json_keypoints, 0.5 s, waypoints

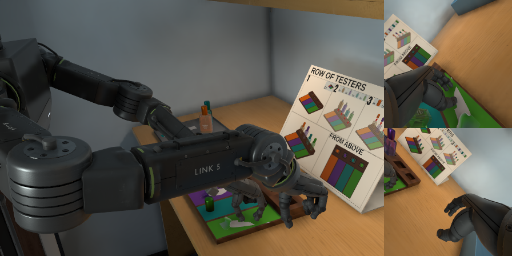R 599 -363 163, 0 0 -100, 95 30 0, 39, tips 12 14 104, 20 65 105, 5 66 106, -8 33 55, -18 32 50. L 564 -158 31, -1 1 -100, -99 11 1, 21, tips 13 -23 104, 20 -57 106, 5 -57 105, -8 -34 56, -18 -33 50. Base. Camera 344 -901 604, 13 91 -39, 97 -19 -12
{"right": {"points": [598.8, -362.6, 283.3, 571.2, -371.7, 163.2, 627.3, -353.8, 163.4], "thumb": [12.5, 13.8, 104.2], "index": [20.0, 65.1, 105.4], "middle": [5.3, 65.5, 105.6], "ring": [-8.4, 33.3, 55.1], "little": [-17.9, 32.4, 49.6]}, "left": {"points": [564.5, -158.5, 151.0, 543.4, -155.5, 31.1, 584.3, -159.8, 30.9], "thumb": [12.9, -22.9, 104.1], "index": [19.7, -56.8, 105.5], "middle": [5.2, -56.7, 105.2], "ring": [-7.9, -33.8, 55.7], "little": [-18.1, -32.8, 50.0]}, "base": [0.0, 0.0, 0.000]}

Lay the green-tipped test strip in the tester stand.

{"right": {"points": [599.0, -362.6, 283.3, 571.4, -371.6, 163.3, 627.3, -353.8, 163.4], "thumb": [12.6, 13.8, 104.2], "index": [19.9, 65.6, 105.3], "middle": [5.3, 65.6, 105.6], "ring": [-8.4, 33.3, 55.2], "little": [-17.7, 32.5, 49.6]}, "left": {"points": [563.9, -155.4, 145.0, 542.5, -154.0, 25.1, 584.7, -155.3, 25.0], "thumb": [13.0, -22.2, 104.2], "index": [19.9, -57.2, 105.4], "middle": [5.2, -56.9, 105.5], "ring": [-7.9, -33.8, 55.9], "little": [-18.1, -32.8, 50.3]}, "base": [0.1, 0.0, 0.000]}
